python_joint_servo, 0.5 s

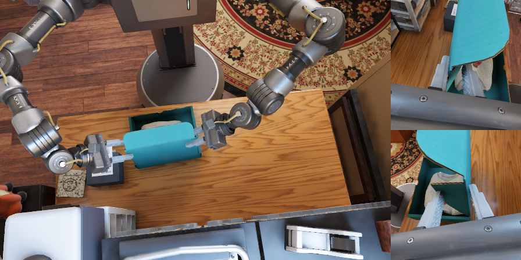R joints 105 39 -109 77 -42 58 -135, 612 -180 212, -17 80 -58, 96 26 8, 43. L joints 109 30 -118 96 -12 24 -97, 607 25 215, 8 -82 -57, -99 -3 -10, 22. Torso joints 629. Base. Camera 862 39 1160, -29 1 -96, 12 99 -3
right.servo_j([1.825, 0.677, -1.907, 1.341, -0.725, 1.009, -2.348])
right.gripper.move(0.043)
left.servo_j([1.901, 0.526, -2.054, 1.678, -0.215, 0.414, -1.690])
left.gripper.move(0.022)
torso.move(0.629)
base.move(0.000, 0.000, 0.000)

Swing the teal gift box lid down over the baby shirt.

right.servo_j([1.810, 0.805, -1.853, 1.578, -0.662, 0.800, -2.357])
left.servo_j([1.916, 0.577, -2.078, 1.880, -0.181, 0.155, -1.830])
